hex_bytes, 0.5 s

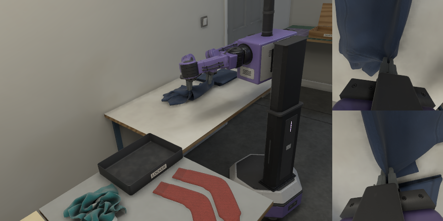R 234 833 1992, -13 99 3, -71 -11 69, 9. L 82 800 1838, -2 99 14, 71 12 -70, 4. Base. Camera 900, -5 46 89, 100 10 0

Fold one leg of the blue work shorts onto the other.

7F06A49038DE7DE80BF257E796092871D8007EDFFF800800800
